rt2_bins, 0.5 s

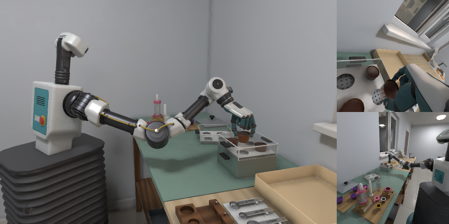R 432 -736 179, 1 -12 -99, 8 -99 12, 30, tips 15 16 124, 15 76 125, 6 45 63, -11 43 56, -22 42 50. Base. Camera -504 -1128 521, 74 63 -25, 65 -76 -1

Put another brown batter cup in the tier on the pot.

0 128 127 98 128 128 128 216 128 128 128 128 128 128 128 128 128 128 128 128 128 128 128 128 128 128
